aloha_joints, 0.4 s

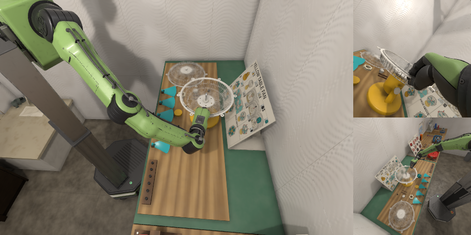R joints -25 59 42 69 53, 316 -581 192, 61 20 -77, 72 25 64, 0, tips 15 42 123, 24 53 124, 7 53 125, -10 43 56. Torso joints 929. Base. Camera -152 -857 887, 44 42 -79, 62 -78 -7
[-0.434, 1.035, 0.733, 1.206, 0.917, 0.00, 0.015, 0.042, 0.123, 0.024, 0.053, 0.124, 0.007, 0.053, 0.125, -0.010, 0.043, 0.056, 0.929, 0.000, 0.000, 0.000]

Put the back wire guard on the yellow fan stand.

[-0.436, 1.022, 0.742, 1.184, 0.898, 0.00, 0.022, 0.080, 0.099, 0.018, 0.033, 0.113, 0.004, 0.027, 0.105, -0.010, 0.043, 0.056, 0.929, 0.000, 0.000, 0.000]
